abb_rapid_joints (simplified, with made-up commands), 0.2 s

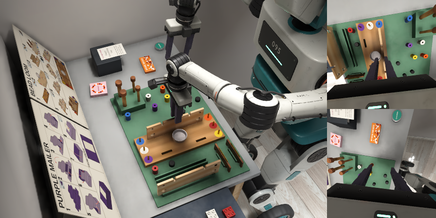R joints 113 77 -106 132 -88 86 -39, 363 -302 154, 15 2 -99, -99 -6 -15, 70. L joints 103 3 -106 79 -74 78 -104, 464 -35 118, 0 0 -100, 7 -100 0, 22. Torso joints 325. Base. Camera 758 682 1114, -20 -60 -78, -95 32 0
T_ROB_R: MoveAbsJ [112.8,76.7,-105.6,131.7,-88.0,85.9,-39.3], v10, fine, tool0;
T_ROB_R: g_MoveTo 70.3;
T_ROB_L: MoveAbsJ [103.0,3.2,-106.1,78.7,-74.0,77.9,-103.8], v10, fine, tool0;
T_ROB_L: g_MoveTo 22.2;
Set_torso [324.9];
Set_base [0.0,0.0,0.0];

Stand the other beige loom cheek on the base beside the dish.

T_ROB_R: MoveAbsJ [112.8,76.6,-105.6,131.7,-88.0,85.9,-39.2], v10, fine, tool0;
T_ROB_L: MoveAbsJ [104.2,10.2,-106.0,83.7,-74.3,78.6,-105.9], v300, fine, tool0;
